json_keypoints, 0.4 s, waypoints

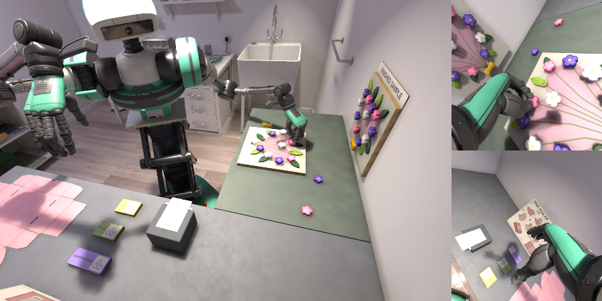R 487 -97 390, 0 0 -100, 100 0 0, 96, tips 15 -12 123, 21 106 124, 4 106 125, -13 107 122, -28 104 102. L 251 612 60, 0 -1 -100, -89 -45 1, 2, tips 16 -40 123, 23 -57 125, 7 -57 124, -10 -40 65, -21 -40 58. Base. Camera 961 198 667, -75 10 -65, 19 98 -7
{"right": {"points": [487.3, -96.6, 510.2, 429.1, -96.6, 390.3, 545.1, -96.6, 390.1], "thumb": [14.9, -12.0, 123.1], "index": [21.1, 105.6, 124.2], "middle": [3.9, 106.3, 125.3], "ring": [-12.5, 106.7, 121.6], "little": [-28.1, 104.4, 102.2]}, "left": {"points": [251.2, 614.0, 180.3, 241.5, 607.5, 60.4, 260.9, 617.3, 60.2], "thumb": [15.5, -40.0, 123.1], "index": [23.3, -57.0, 124.8], "middle": [6.5, -56.7, 124.3], "ring": [-9.9, -40.2, 65.0], "little": [-21.3, -39.5, 58.3]}, "base": [0.0, 0.0, 0.000]}

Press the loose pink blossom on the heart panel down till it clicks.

{"right": {"points": [487.4, -96.1, 510.7, 429.4, -96.0, 390.7, 545.4, -96.0, 390.7]}, "left": {"points": [251.4, 614.1, 169.4, 240.0, 606.7, 49.5, 262.8, 618.2, 49.3], "thumb": [14.8, -35.8, 124.8], "index": [23.8, -57.6, 125.4], "middle": [6.5, -57.3, 125.4], "ring": [-10.0, -40.3, 66.2], "little": [-20.8, -38.9, 59.5]}, "base": [0.0, -0.1, -0.001]}
